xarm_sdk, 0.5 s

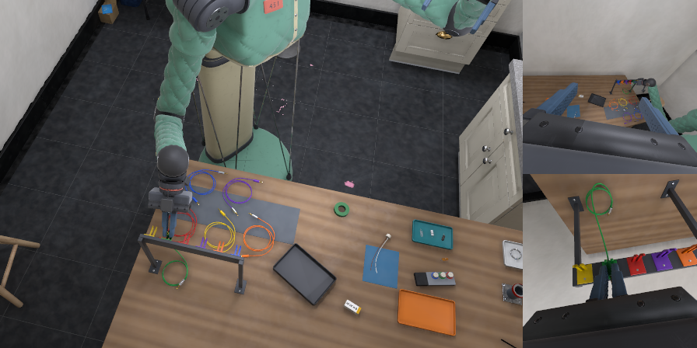R 416 -666 238, 47 -54 -70, 75 66 0, 8. L 618 57 735, 19 -89 -41, -97 -23 4, 110. Camera 892 -812 1358, -34 37 -87, 67 74 4
right.set_servo_cartesian([415.8, -665.9, 238.2, -179.7, 45.4, 131.6])
right.set_gripper_position(62)
left.set_servo_cartesian([617.7, 56.9, 735.0, 174.4, -66.0, -71.7])
left.set_gripper_position(850)

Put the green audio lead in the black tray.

right.set_servo_cartesian([409.8, -657.9, 253.0, -179.7, 45.4, 131.1])
right.set_gripper_position(0)
left.set_servo_cartesian([617.9, 56.4, 734.9, 174.5, -66.0, -71.8])
